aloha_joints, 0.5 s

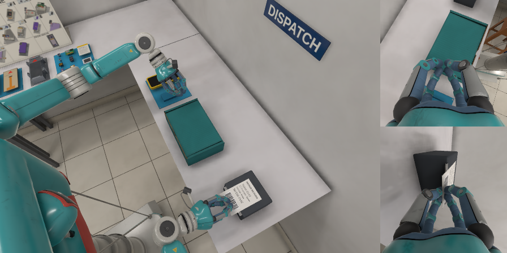R joints 36 32 -71 112 -29 -92 135, 482 -163 76, 93 -19 -32, 9 -72 68, 3, tips 0 -7 125, 10 0 123, 0 10 124, -8 0 125. L joints 50 41 -22 67 -92 83 -104, 591 249 169, 16 -66 -74, -57 -67 48, 8, tips 0 11 123, 11 0 123, 0 -11 123, -11 0 123. Torso joints 471. Base. Camera 346 -222 792, 25 44 -86, 81 -58 -6
[0.877, 0.711, -0.376, 1.166, -1.611, 1.457, -1.810, 0.07, 0.000, 0.011, 0.123, 0.011, 0.000, 0.123, 0.000, -0.011, 0.123, -0.011, 0.000, 0.123, 0.620, 0.558, -1.245, 1.956, -0.510, -1.603, 2.355, 0.02, 0.000, -0.007, 0.125, 0.010, 0.000, 0.123, 0.000, 0.010, 0.124, -0.008, 0.000, 0.125, 0.471, 0.000, 0.000, 0.000]

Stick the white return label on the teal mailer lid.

[0.875, 0.714, -0.375, 1.173, -1.610, 1.457, -1.807, 0.07, 0.000, 0.011, 0.123, 0.011, 0.000, 0.124, 0.000, -0.011, 0.123, -0.010, 0.000, 0.124, 0.618, 0.559, -1.242, 1.987, -0.511, -1.626, 2.338, 0.00, 0.000, 0.007, 0.115, -0.011, 0.000, 0.111, 0.000, -0.010, 0.110, 0.016, 0.000, 0.109, 0.471, 0.000, 0.000, 0.000]
